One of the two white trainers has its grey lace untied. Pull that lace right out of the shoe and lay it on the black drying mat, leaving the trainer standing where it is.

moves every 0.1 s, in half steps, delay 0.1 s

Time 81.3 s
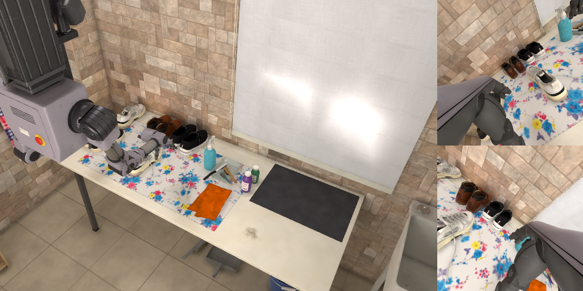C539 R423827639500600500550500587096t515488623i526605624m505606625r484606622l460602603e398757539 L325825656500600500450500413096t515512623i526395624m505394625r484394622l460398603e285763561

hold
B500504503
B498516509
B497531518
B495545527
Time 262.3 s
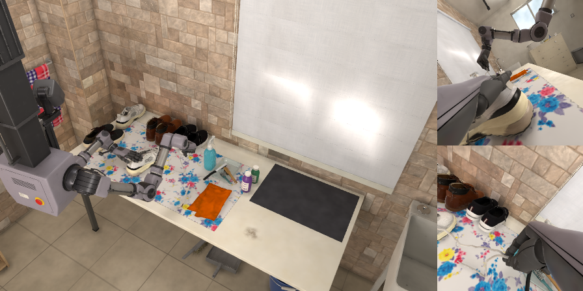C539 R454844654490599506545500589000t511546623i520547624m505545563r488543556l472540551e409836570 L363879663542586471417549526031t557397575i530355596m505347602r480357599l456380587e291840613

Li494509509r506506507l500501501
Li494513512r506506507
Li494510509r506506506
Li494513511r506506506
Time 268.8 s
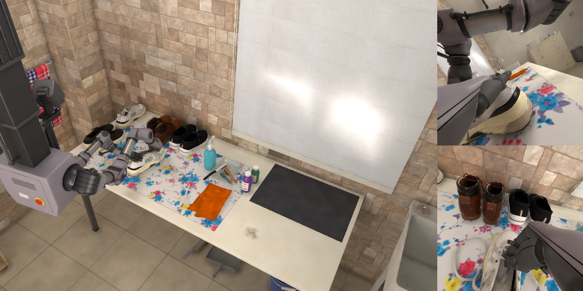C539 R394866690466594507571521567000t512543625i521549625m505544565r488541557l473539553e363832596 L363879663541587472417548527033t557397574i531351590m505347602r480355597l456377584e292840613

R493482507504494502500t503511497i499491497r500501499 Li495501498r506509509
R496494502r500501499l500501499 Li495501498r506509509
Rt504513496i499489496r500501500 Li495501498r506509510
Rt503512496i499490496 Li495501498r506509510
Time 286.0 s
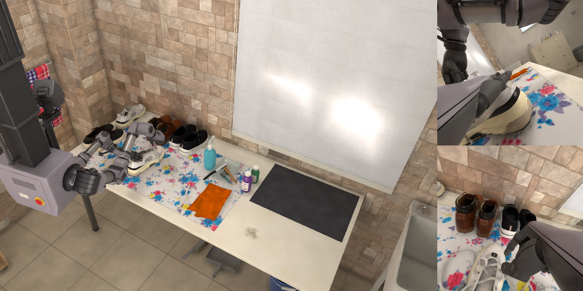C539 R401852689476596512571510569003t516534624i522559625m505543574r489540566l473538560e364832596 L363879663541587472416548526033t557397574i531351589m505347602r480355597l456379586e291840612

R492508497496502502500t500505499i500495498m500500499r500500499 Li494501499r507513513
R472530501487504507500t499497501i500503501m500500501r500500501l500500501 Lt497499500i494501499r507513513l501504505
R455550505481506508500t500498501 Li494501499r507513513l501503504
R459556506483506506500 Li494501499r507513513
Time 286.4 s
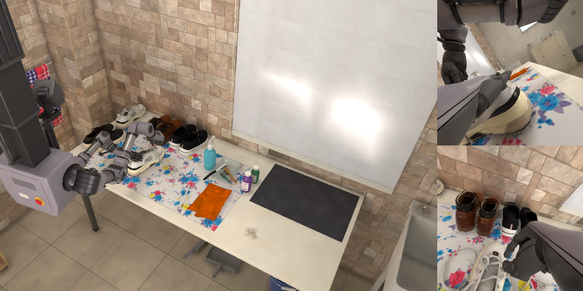C539 R398856689473596507572516567000t515536624i521557625m505543574r489540565l473538559e362830598 L363879663541587473416548526033t557397574i531351589m505347602r480355597l456378586e291841612

R474548503492504503500 Li494501499r507514513l501503504
R488544499 Li494501499r507514513l501503504
R494540497 Li494501499r507514513l501504505
R496530498 Li494501499r507513513l502505505
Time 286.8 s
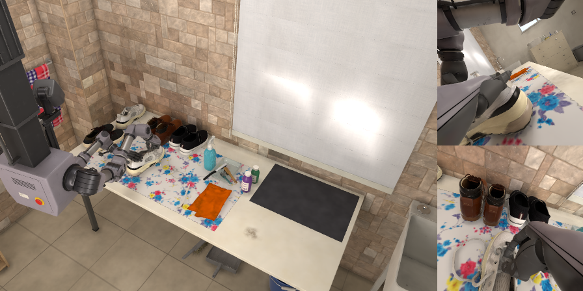C539 R393866690471596502574521564002t515534625i521559625m505543574r489540566l473538559e361830598 L363879663541587473416548526033t557397574i531351589m505347602r480355597l455376584e291841612

R498518498 Li494501499r507513513l502506506
Li494501499r507513513
R494510495498500502500i500502501 Li494501499r507514513
Rt500503500i500501501 Li494501499r507514513l501504504
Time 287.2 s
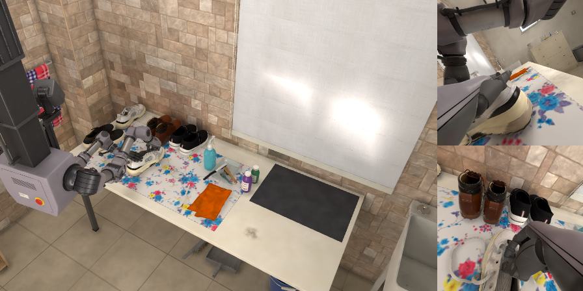C539 R394868691471596503574520564001t515534625i521557625m505543574r489540566l473538559e361831598 L363879663541587473416548526033t557397574i531351589m505347602r480355597l456379586e291841612

Rt500506500i500498501 Li494501499r507514513
Rt500506500i500497501 Li494501499r507514513
Rt500506500i500497501 Li494501499r507513513
Rt500506500i500495500 Li494501499r507513513l501503504
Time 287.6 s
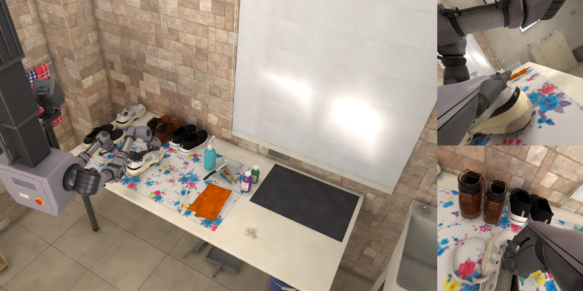C539 R394868691471596502574521564000t515538625i521554626m505543574r489540566l473538559e361830598 L363879663542587473416548526033t557397574i531351589m505347602r480355597l456380586e291841612

Rt500506500i500494499 Li494501499r507513513l501503504
Rt500506499i499493498 Li494501499r507514513l501503504
Rt501507498i500492498 Lt497499501i494501499r507514513l501502503
Rt502513495i499486494m500500498r500500498l500500498 Li494501499r507514513l501502503
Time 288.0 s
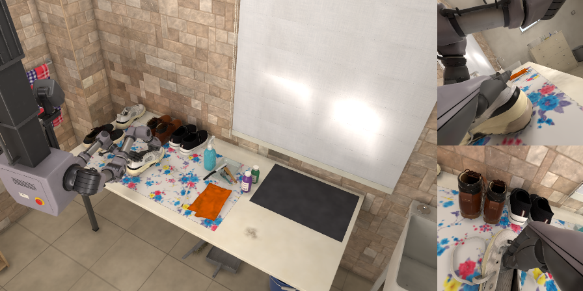C539 R394868691471596502574521564000t514542625i521552626m505543574r489540566l473538559e361830598 L363879663542587473416548526033t557397574i531351590m505347602r480355598l456378586e291841612

Rt503519492i499481491m500500497r500500497 Lt495499501i494501499r507513512
Rt503520492i498480491m500500497l500500497 Lt494498500i494501499r507513512l501503503
Rm500500497r500500497 Li494501499r507513512l501504504
Rm500500497r500500497l500500498 Li494501499r507513513
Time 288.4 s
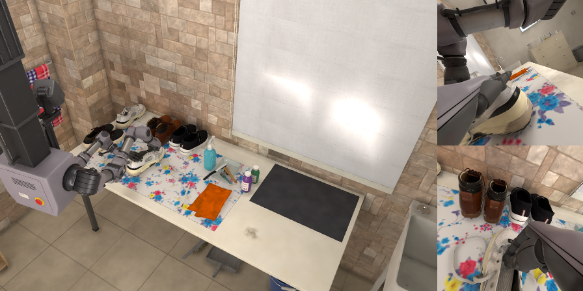C539 R393868691471596502574521564000t512544624i521549625m505543571r489540563l473538557e361831598 L363879663541587473416548526033t557397575i531351589m505347602r480355597l456378585e291841612

Rm500500497l500500498 Li494501499r507514513l501503504
Rt505513495i499487494m500500497r500500497l500500498 Li494501499r507514513l501503504
R498500498t504509498i499492497m500500497l500500498 Li494501499r507514513l501503504
R496484502504494502500t504509497m500500497r500501497l500501498 Li494501499r507514513l501504504
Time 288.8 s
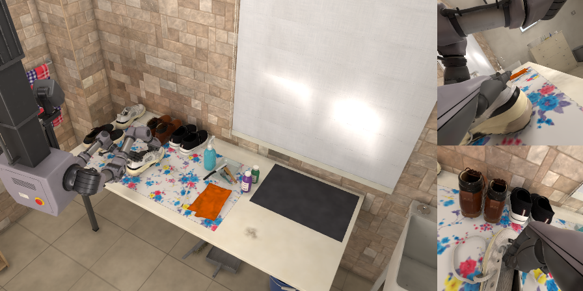C539 R393869691471596502574521564000t512544624i521548625m505543568r489540560l473538555e361831598 L363879663541587472416548526033t557397575i531351589m505347602r480355597l456377585e291840612

R495466508507490507500l500501498 Li494501499r507514513
R495456510509488509500i499490496m500501498 Li494501499r507514513
R495456511509488507500t504511497r500501499l500501499 Li494501499r507514514l501503504
R496478504506492505500t504513496i499488495r500501499l500501499 Li494501499r507514514l501503504
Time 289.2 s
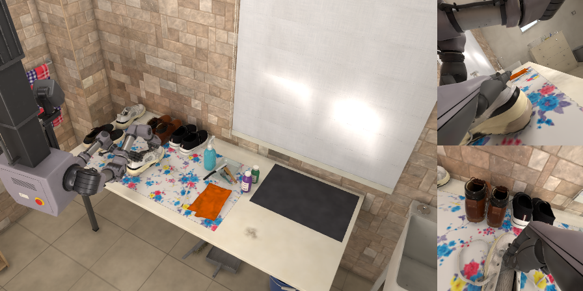C539 R393863692467594504569521569000t512543625i521549625m505544565r488541557l473539552e363829598 L363879663541587472416548526033t557397575i531351589m505347602r480355597l456378585e291840612

R496494500t504515495i499486494m500501499r500501499l500501499 Li494501499r507514514l501503504
Rt505516494i499485493r500501499l500501499 Lt495498499i494501499r507514514
Rt503499499i500501500m500500502r500500502l500499502 Li494501499r507514513
Rt503499500m500499506r500498505l500498504 Li494501499r507514513
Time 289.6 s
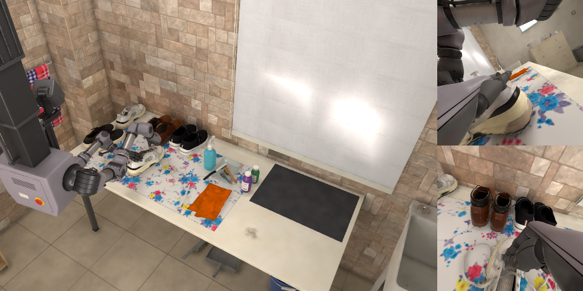C539 R392859693465594505566521572000t511544625i520548625m505545563r488542556l472540551e364829599 L363879663541587473416548526033t557397574i531351589m505347602r480355597l456378585e291841612

Rt504505498i500495498m500499507r500498507l500498505 Li494502499r507514513
Rt504515495i499486494m500500501r500500501l500500501 Lt497499500i494502499r507514513l502504505
R498502500502490498500t503511496i499489496m500500499r500501500 Li494502499r507514513
R500500502505476494500t502500498i500500499m500500502r500500501l500500501 Lt497500501i494502499r507514513
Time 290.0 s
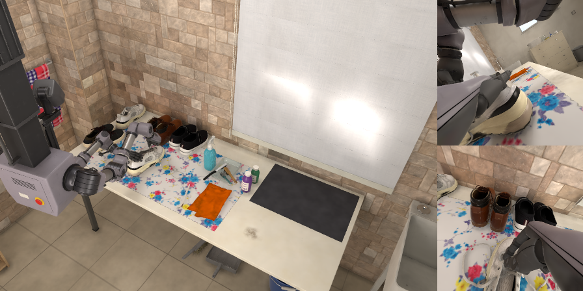C539 R392859693465594505566520573000t512544624i521549625m505544568r488541561l473538555e364829599 L363879663541587473416548526033t557396573i531351589m505347602r480355597l456378585e291841612

R500496502507466491500t502491500i501510501m500500505r500499505l500499504 Li494502499r507514513
R500496502509464491500t502489500i501515502m500500506r500499505 Lt497500501i494502499r507514513l501504504
R500498502507464491500i501510501l500500503 Lt499500500i494501499r507514513
R500498500507464491500 Li494501499r507514513l501504504
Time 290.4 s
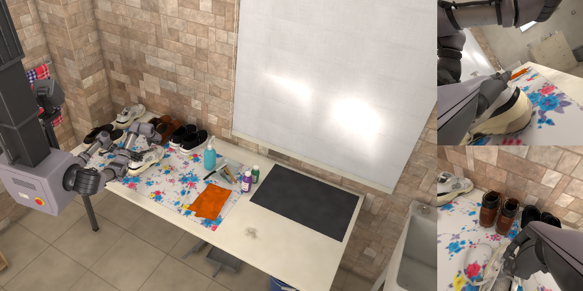C539 R393859694470595503550514585000t514537624i521557626m505544572r489540565l473538558e365829599 L363879663541587473416548526033t557397574i531351590m505347602r480356598l456378585e291841612

R500496502507464491500i500499499l500500501 Lt494497500i494501499r507514513
R500498502507464491500t501500500 Li494501499r507514513l501504504
R500496502507464491500t501501501i500499500 Li494501499r507514513
R500498500509464493500i500499500 Lt495498500i494501499r507514514
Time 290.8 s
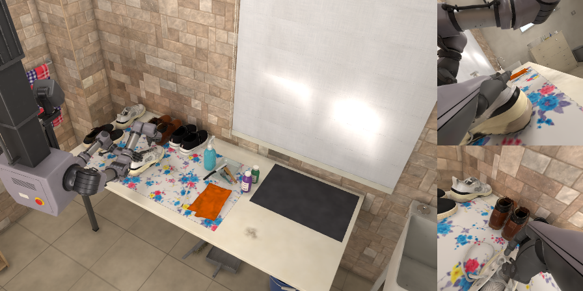C539 R394858695477597500526506596005t514532624i522560626m505544574r489540566l473538560e368828599 L363880663541587473416548526033t557397574i531351590m505347602r480355597l456379586e291840612

R498498500509464493500 Li494501499r507514514l501502503
R500496502507464491500 Li494501499r507514514l501502503
R500496502507466491500 Lt494498500i494501499r507514514l501503504
R500496502507464493500 Li494501499r507514513
